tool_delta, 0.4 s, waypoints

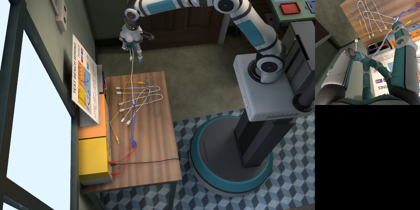R -143 1188 1015, -15 99 3, -94 -13 -30, 0, tips 0 -7 134, 89 -29 145, 5 4 134, -6 3 134, -100 -32 140. Base. Camera 2360, 0 87 50, 100 0 0

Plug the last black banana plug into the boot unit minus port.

R500500500t500514487i500500500m491489488r511490489l499500499 B500500500
